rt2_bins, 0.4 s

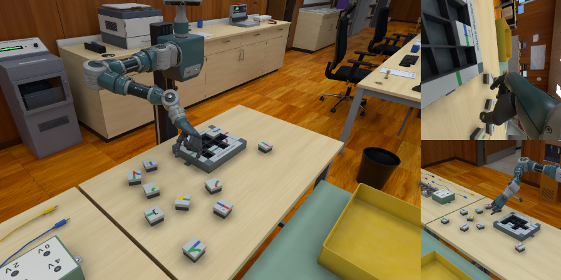R 490 -460 932, 22 -58 -78, 94 35 0, 40, tips 15 9 125, 15 84 125, 6 43 74, -10 40 66, -22 39 59. Base. Camera 1041 -1070 1515, -50 69 -53, 79 61 4

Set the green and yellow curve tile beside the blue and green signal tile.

0 124 74 127 127 126 71 149 128 128 128 128 128 128 128 128 128 128 128 128 128 128 128 128 128 128
